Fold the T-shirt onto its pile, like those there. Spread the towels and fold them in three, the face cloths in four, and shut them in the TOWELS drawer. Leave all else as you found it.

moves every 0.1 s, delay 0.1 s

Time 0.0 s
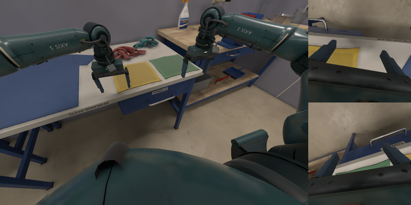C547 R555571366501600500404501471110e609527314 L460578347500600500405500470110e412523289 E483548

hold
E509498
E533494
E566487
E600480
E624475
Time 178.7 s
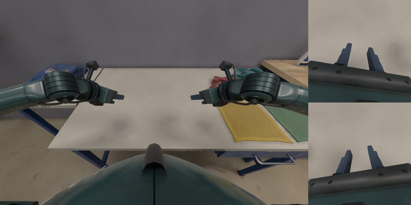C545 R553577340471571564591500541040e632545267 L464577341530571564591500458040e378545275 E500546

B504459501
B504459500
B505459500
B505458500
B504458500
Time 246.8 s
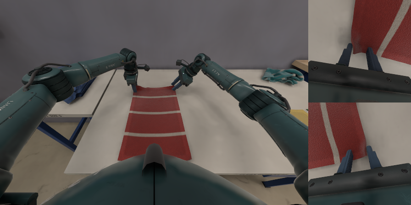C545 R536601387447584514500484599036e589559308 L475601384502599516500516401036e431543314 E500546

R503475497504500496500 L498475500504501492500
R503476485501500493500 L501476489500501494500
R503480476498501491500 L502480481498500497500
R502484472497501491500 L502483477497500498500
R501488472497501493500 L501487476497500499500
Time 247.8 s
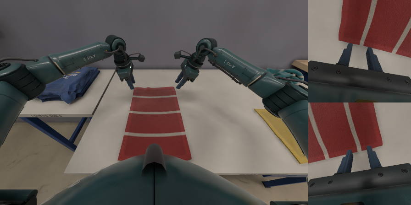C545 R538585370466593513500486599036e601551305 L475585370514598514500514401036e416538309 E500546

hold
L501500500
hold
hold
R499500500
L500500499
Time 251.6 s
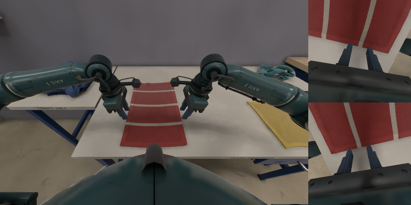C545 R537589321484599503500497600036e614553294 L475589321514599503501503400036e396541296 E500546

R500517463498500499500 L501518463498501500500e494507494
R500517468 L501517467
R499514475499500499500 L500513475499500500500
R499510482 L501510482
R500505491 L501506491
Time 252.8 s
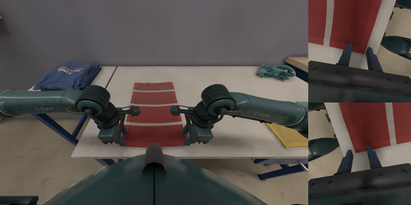C545 R536599300486599500500500600036e617558290 L475599300514599500500500400036e393545293 E500546

hold
hold
R500501501 L500502501
R500503502 L499504501
R499506503 L499506502
R499508504 L499507502
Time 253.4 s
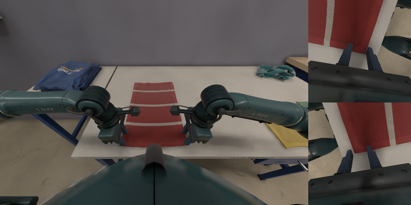C545 R536600301486599500500500600036e617558290 L475600301514599500500500400036e393546292 E500546

R499508504 L499508503
R499508504 L499508503
R499507503 L499507502
R500505502 L499505501499499500500
R500502501
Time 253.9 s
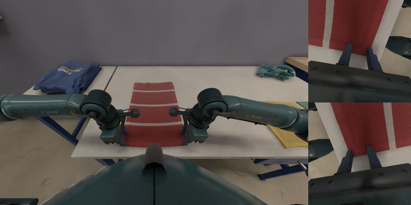C545 R536604303486599500500500600036e617560289 L475604302514599500500500400036e392548292 E500546

L500500500500500500500
hold
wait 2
R500501500 L500502500
R500503500 L500503500
R500504500 L500503500
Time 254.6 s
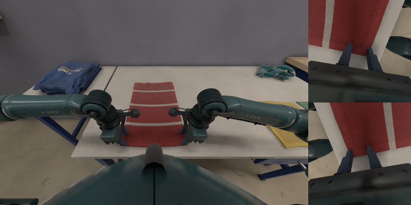C545 R536604303486599500500500600036e617560289 L474604302514599500500500400036e392548292 E500546

R499503500 L500504500
R499503500
R499504500 L500503500
R500503500
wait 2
R500503501499500501494 L500503500500500500494
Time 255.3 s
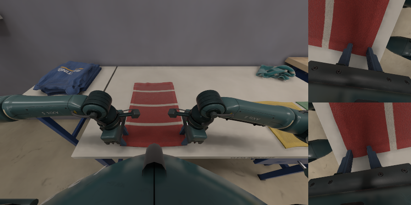C545 R536605303486599501500499600036e617561289 L475605302514599500501500400036e392548292 E500546

L500503501
R500503502499500500492 L500503502499500500490
R500503502 L500503503
R500503502499500500496 L500503503500500500495
R500503503500500500500 L500503503
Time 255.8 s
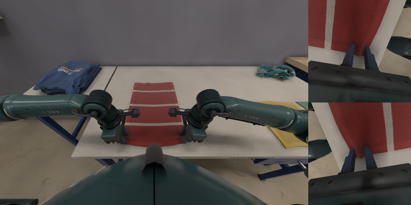C545 R536605304486599500500500600020e617561289 L475605303514599500501500400021e393548292 E500546

R500503503500500500494 L500503502499500500494
R500503504 L500503503
R500503503499500500496 L500503503500500500496
R500503503 L500504504
R500503503500500500497 L500503503500500500497
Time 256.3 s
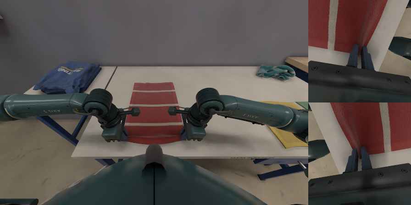C545 R536605305486599500500500600010e617561290 L475605304514599500501500400010e393548292 E500546

R500503504 L500503503
R500503503 L500503503
R500503503 L500503504
R500503504 L500504504
hold
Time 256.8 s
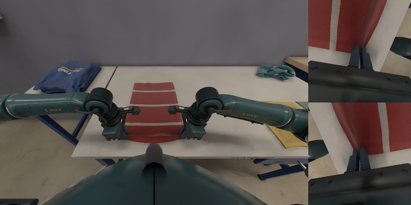C545 R536605307486599500500500600006e616561290 L475605305514599500501500400006e393548292 E500546

L500503502
R500504501
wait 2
R500499501 L500499502
R500493503 L500493503500501501500
R500486505 L500486505
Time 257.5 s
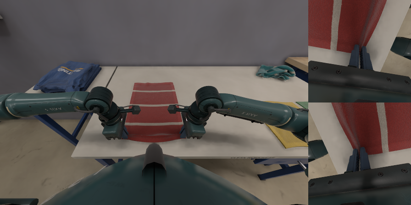C545 R536605307486599500500500600006e616560290 L475604306514599500501500400006e393548292 E500546

R500480507499500499500 L501480507
R500478513498500499500 L500479513498500500500
R500480518496500500500 L500480518496500500500
R500482521494500500500 L500482521494500500500
R500485523493500500500 L501485523493500500500
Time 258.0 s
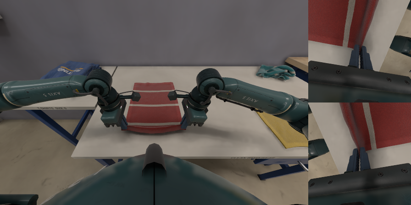C545 R536595314486599496500504600006e614556294 L475594312513599496500496400005e394544294 E500546

R499488525492500500500 L501488525492500500500
R500490525491500500500 L501491525492500500500
R500493526491500500500 L500494526491500500500
R500495527492500500500 L500496527492500500500
R500498527492500500500e486488512 L501498527492500500500
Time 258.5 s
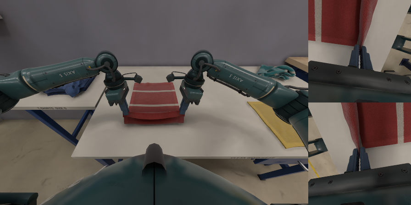C545 R536589327486597480500520598006e607553300 L475588326514597480500480402005e401542300 E500546

R500500527492500500500e485487512 L501500527492500500500
R500502527492500500500e481490513 L500503527492500500500
R499505527492500500500e479490513 L500505527492500500500
R499507527492500500500e477490513 L500507526492500501500
R500510525491500500500e474491513 L501510525491500501500
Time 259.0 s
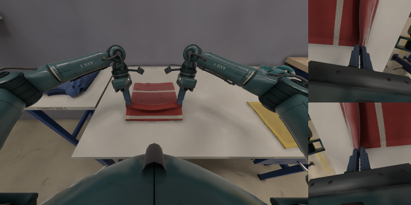C545 R536590342486593465500535593005e597548307 L475590340514593465500465406005e412543307 E500546

R500513523491500500500e471496512 L501514523491500500500
R500515522491500500500e466499512 L500516521490500500500
R500518517490500500500e463505510 L500518517490499500500
R500518512491500500500 L500518512491499500500
R500517506493500500500 L500516507493500501500
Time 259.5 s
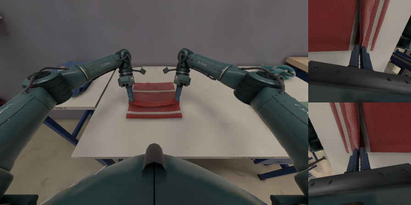C545 R536597352486584448500552585005e580546314 L475597351514585449500448414005e429546313 E500546

R500513503495500499500 L500513503495500501500
R500507502497500499500 L500506501497500500500
hold
R500500500 L500500500
hold
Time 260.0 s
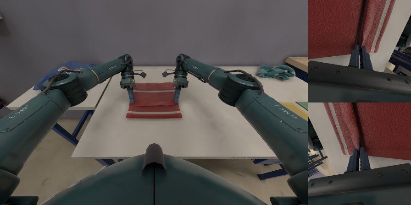C545 R536602354487581443500558582005e569549315 L475601352514581443500442418005e439549315 E500546

hold
L500500501501500500500
R500499501501501500510 L500500501501500500510
R500498502503501501500 L499500502502500500500
R499498504505500501516 L499499503504500500514
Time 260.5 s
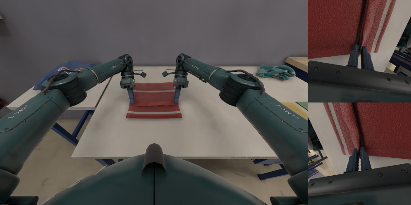C545 R536601354486582444500557582012e570549315 L475601353514582444500443418013e439549315 E500546

R500498507508500500500 L500499507509500500500
R499499511512500500500 L500499512512500500500
R500499515515500500500 L500500515515500500500
R500500517516501500504 L500500516516500500504
R500500518516501500500 L500500518516500500500
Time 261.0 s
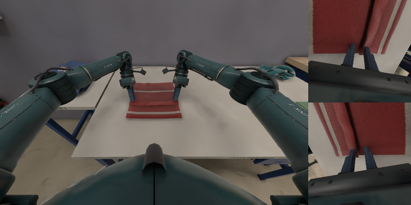C545 R536601359486591461500539592027e577547314 L475601358513591462500461408027e432547314 E500546

R500499518515500501503 L500499519516500499503
R500495517514500501500 L500495518514500499500
R500491515512500501500 L500490515511499499500
R501487512509501501500 L500487512509499499500
R501486509506501502503 L499487509506500498503
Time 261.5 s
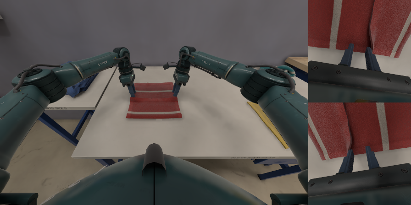C545 R536598368485598486500515599030e584544313 L475598367515598486501485401030e426544313 E500546

R500486508504500501500 L499487507504500498500
R500488506503500501500 L500487506503500499500
R500490504 L500490504
R501493502 L500493503
R500496501
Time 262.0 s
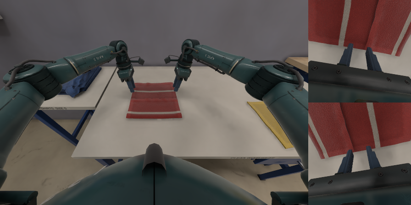C545 R536592372483598491500509600033e585541313 L475592371517598492500491400033e424541312 E500546

L500498500
hold
L500500500
B501500500
B510500500
B525499500
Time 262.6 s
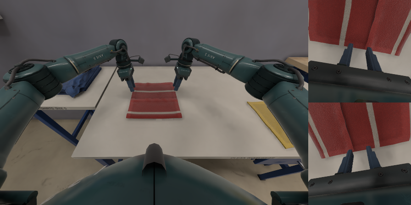C545 R536591372483598491500509600033e585540313 L475591371517598491500491400033e425540313 E500546

R500502502 L500501502500500499500 B539498500
B543498500
B535499500
B519499500
L500499498
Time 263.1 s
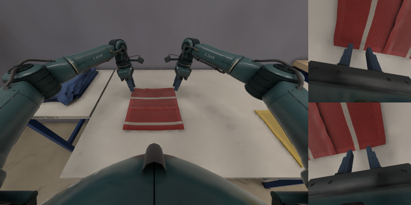C545 R536592372483598491500509600033e585540312 L475591371517598491500491400033e424540312 E500546

hold
hold
hold
hold
hold
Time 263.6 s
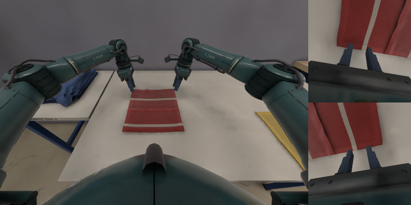C545 R536591372483598491500509600033e585540313 L475591371517598492500492400033e424540312 E500546

R500503503501500501500 L500503503501500499500
R499506507502500502500 L499506507502500498503
R498510511503500503500 L499509511503500497500
R498512514503500504503 L499512514503500496500
R498513516504500505500 L499513515503500495500
R498512515504500505500 L499512515504499495500
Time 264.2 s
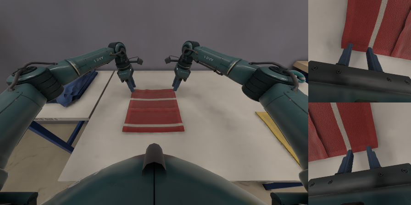C545 R536595376479598495500505600034e584543313 L474595375522598495500495400036e425543313 E500546

R499510512503500504500 L499510512504499496500
R499507509503500503500 L499507509
R499504505 L500504505501500499500
hold
hold
